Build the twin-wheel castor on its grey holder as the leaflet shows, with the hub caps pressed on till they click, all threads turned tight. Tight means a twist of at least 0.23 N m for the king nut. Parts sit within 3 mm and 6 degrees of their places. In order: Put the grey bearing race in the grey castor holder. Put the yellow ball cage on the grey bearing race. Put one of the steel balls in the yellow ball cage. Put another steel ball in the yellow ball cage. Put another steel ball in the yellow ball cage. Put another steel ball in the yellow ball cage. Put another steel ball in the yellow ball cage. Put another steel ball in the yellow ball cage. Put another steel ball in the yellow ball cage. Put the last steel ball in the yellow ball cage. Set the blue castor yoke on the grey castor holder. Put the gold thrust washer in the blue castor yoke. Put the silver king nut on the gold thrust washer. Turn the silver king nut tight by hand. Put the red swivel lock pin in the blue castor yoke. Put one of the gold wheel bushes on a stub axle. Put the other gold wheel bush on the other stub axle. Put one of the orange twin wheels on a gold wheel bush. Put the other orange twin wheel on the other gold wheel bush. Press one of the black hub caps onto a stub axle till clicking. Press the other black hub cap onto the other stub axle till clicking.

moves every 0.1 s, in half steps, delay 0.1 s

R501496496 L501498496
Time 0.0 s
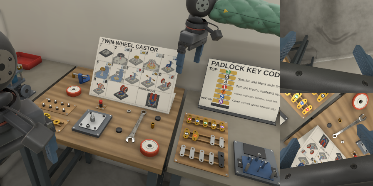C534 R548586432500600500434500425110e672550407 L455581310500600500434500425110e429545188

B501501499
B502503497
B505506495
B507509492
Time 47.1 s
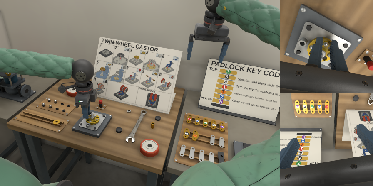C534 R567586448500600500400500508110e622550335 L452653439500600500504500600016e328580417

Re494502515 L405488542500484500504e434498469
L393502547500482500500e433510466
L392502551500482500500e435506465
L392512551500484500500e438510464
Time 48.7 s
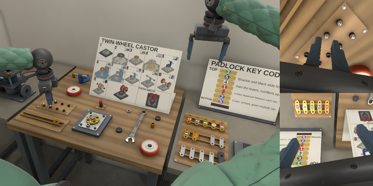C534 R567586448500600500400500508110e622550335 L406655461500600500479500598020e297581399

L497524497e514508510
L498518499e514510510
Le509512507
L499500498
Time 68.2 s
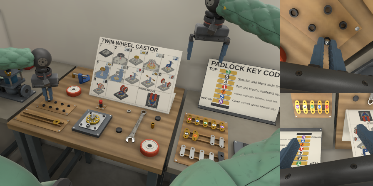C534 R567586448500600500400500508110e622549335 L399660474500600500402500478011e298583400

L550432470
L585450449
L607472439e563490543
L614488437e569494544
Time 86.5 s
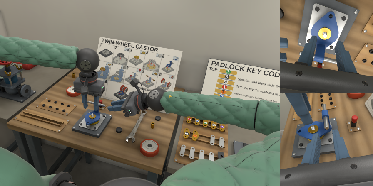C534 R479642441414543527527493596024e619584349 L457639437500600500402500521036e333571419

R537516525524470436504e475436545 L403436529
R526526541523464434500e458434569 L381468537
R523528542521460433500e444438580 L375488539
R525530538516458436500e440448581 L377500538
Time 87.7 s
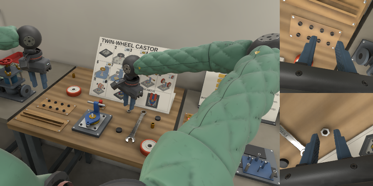C534 R496657460497600501425497566028e589552383 L401631455501600499402501521036e291568394

R503500497
hold
hold
hold
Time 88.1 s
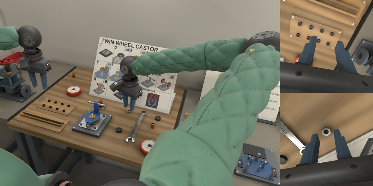C534 R497658460500600500423500564028e586551385 L401631455500600500402500521036e290568394

hold
R501498498 L502496499
R503500497 L505496497
hold
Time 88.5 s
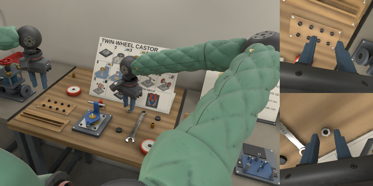C534 R497658461500600500423500564028e586551385 L401631455500600500402500521036e290568394

hold
hold
R499508498500496500500
R497518497500492500500
R499522498
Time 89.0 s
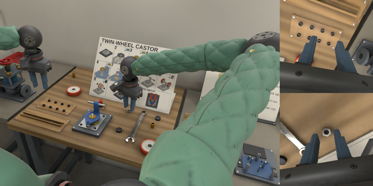C534 R497659460500600500422500563028e586552385 L402631455500600500402500521036e291568394

R501516498
R501508496
hold
hold
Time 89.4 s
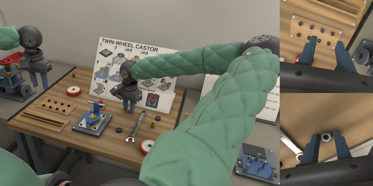C534 R497663460500600500421500561028e585554386 L402631455500600500402500521036e291568394

R501498498500500500481
hold
hold
hold
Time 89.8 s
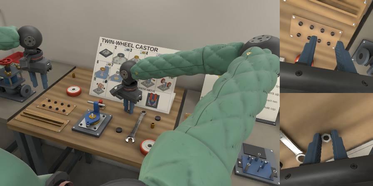C534 R496663460500600500421500561016e585554386 L402631455500600500402500521036e291568394

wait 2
R501466498500490500493
R501432498500476500500e499478496
R497396495500458500500e501464490
R490380491500442500500e501462488
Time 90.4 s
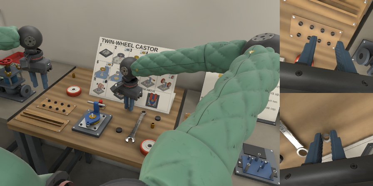C534 R496657460500600500416500554016e586551385 L402631455500600500402500521036e291568394

R477374485500434500500e496460491
R461384475500432500500e488460497
R435420459498432499500
R409458445498432499500
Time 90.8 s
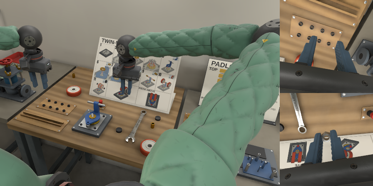C534 R492632457500600501401500512016e587541381 L402631455500600500402500521036e291568394

R394486435500432500500e449500542 L500498500
R391500432500432500500e441502546
R402526437500434500500e442520550
R418554446499434502500e446538551
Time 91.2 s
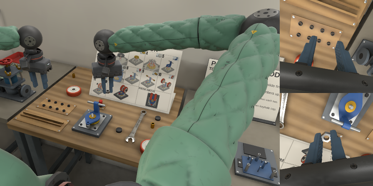C534 R474627447500600501405501469016e578538387 L401631455500600500402500521036e291568394

R446580464499436502500e458554546
R474588480499444502500e469562537
R494568492500462500500
R499538496500480500500
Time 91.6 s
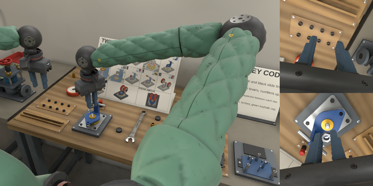C534 R459642437500600500432500427016e571546395 L401631455500600500402500521036e291568394

R501512496500492500500
hold
hold
hold
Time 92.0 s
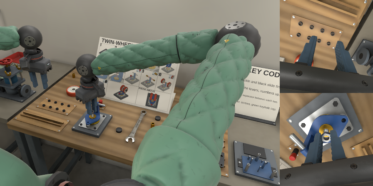C534 R458648437500600500439500420016e570549396 L401631455500600500402500521036e291568394

R502498499
hold
R502498499
hold
R503496497
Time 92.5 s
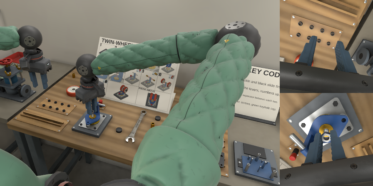C534 R458648437500600500439500421016e570549396 L401631455500600500402500521036e291568394

hold
hold
R502498499
R502502499
R501508496
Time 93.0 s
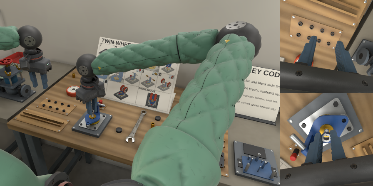C534 R459648437500600500439500421016e570549396 L401631455500600500402500521036e291568394

R501512496
R501512496
R501508498
R501504498
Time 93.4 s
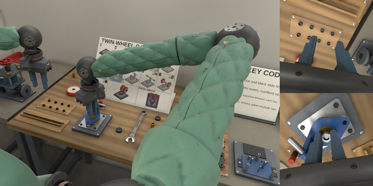C534 R459650437500600500439500421016e570550396 L401631455500600500402500521036e291568394

hold
hold
R502500499502542501500
R502500499502586501500e490500506
R502500499500606500500
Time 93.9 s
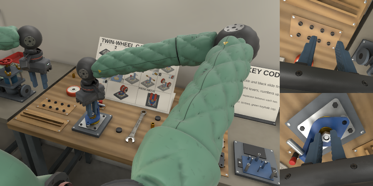C534 R459651437500600500437500422016e570551396 L401631455500600500402500521036e291568394

R502500499500610500500e490498506
R502500499500610500500
R502500499502612501500e493496504
R502500499502610501500
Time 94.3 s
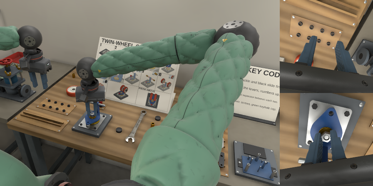C534 R459651437500600500400500496016e569548397 L401631455500600500402500521036e291568394

R502500499500610500500e490496506
R502500499500610500500
R502500499500612500500e486494506
R502500499500610500500
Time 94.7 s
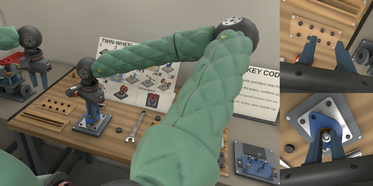C534 R458651437500600500427500568016e568546397 L401631455500600500402500521036e291568394

R504500499500608500500
R504500499500610500500e486496506
R504500499501608498500
R503500497501610498500e486492506
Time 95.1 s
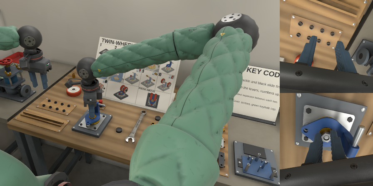C534 R458651437499600500497500600016e567543396 L401631455500600500402500521036e291568394

R503500497501610498500e486492506
R503500497500612500500
R503500497500608500500e484490506
R503500497501608498500
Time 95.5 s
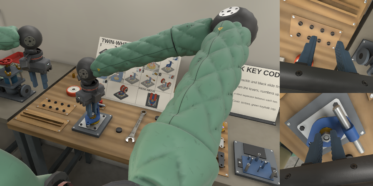C534 R458651437500600500569500572016e565540396 L401631455500600500402500521036e291568394

R503500497501610498500
R503500497500608500500e484492506
R503500497500610500500
R503500497500610500500e477486506
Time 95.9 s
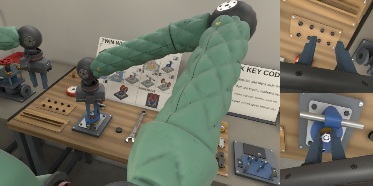C534 R459651437500600500600500502016e563535396 L401631455500600500402500521036e291568394

R503500497500610500500
R503500497500610500500
R503500497500608500500e475486507
R503500497500608500500
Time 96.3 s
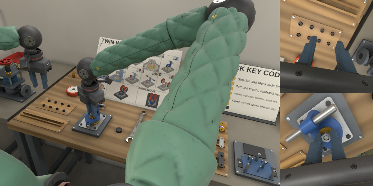C534 R459651437500600500578500438016e560531396 L401631455500600500402500521036e291568394

R501500496500602500500
R501500496500566500500
hold
R502500499500504500500
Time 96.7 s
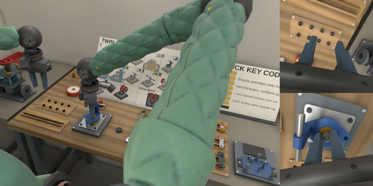C534 R459651437500600500514501401016e556526395 L401631455500600500402500521036e291568394

hold
R501498496
hold
hold
hold
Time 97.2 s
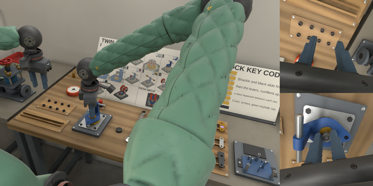C534 R459651437500600500511500401016e556525395 L401631455500600500402500521036e291568394

R501496496500500500500
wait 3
R501496496500500500510
R501498496500500500507
hold
hold
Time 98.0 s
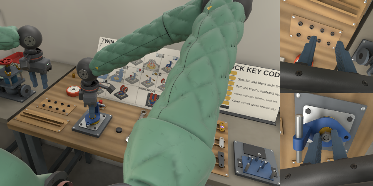C534 R459651437500600500511500401024e556525395 L401631455500600500402500521036e291567394

R502496499
R502498499500472500500e522550510
R502498501500430500500e534570512
R502500499500402500500
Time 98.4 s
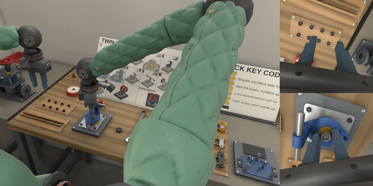C534 R458651437500600500525500403023e558528396 L401631455500600500402500521036e291567394

R501498498500392500500
R501498498500390500500e508534508
R501498498500388500500
R501496498500390500500
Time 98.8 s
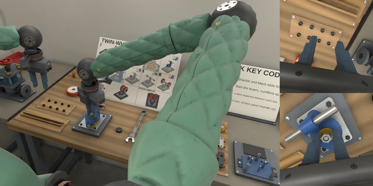C534 R459651437500600500586500449023e563536396 L401631455500600500402500521036e291568394

R503498497500390500500e507530506
R503498497500390500500
R501496498500390500500e502524507
R501496498500390500500
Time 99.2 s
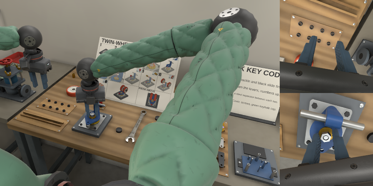C534 R459651437500600500597500525023e565541396 L401631455500600500402500521036e291568394

R501496498500388500500e505526505
R503498497500388500500e503524505
R502498499500386500500
R501498498500390500500e500522506
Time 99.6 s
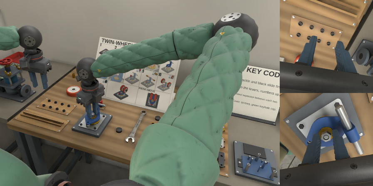C534 R459651437501600500548500588023e567544397 L401631455500600500402500521036e291568394

R501498498500390500500
R501496498500390500500e503522505
R503498497500386500500
R503498497500388500500e501518504
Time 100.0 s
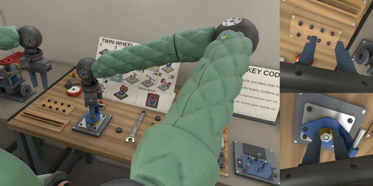C534 R459651437500600501471500596023e568546397 L401631455500600500402500521036e291568394

R503498497498388499500
R501496498500390500500
R501498498500388500500e498520506
R502498499500388500500
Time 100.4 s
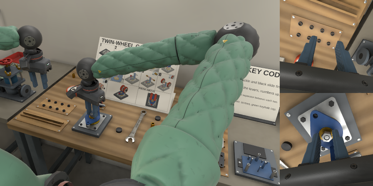C534 R459651437500600500410500544023e569549397 L401631455500600500402500521036e291568394

R501498498500390500500e494516507
R501498498500390500500
R501496498500388500500
R503496497500412500500e496516505
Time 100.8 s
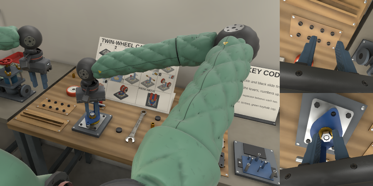C534 R459651437500600500406500467023e570551397 L401631455500600500402500521036e291568394

R503496497500456500500
R501496498500486500500
R501498498
R501498498500500500486
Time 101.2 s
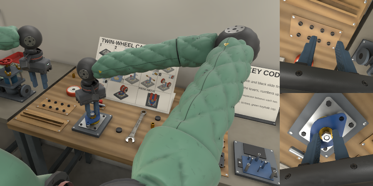C534 R459651437500600500420500440023e570552396 L401631455500600500402500521036e291568394

hold
hold
hold
R502498499500526500500
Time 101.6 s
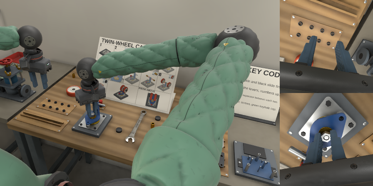C534 R459651437500600500420500440016e570552397 L401631455500600500402500521036e291568394

R502498499500568500493
R502498499500598500500e490498506
R502498499500610500500
R502498499500612500500
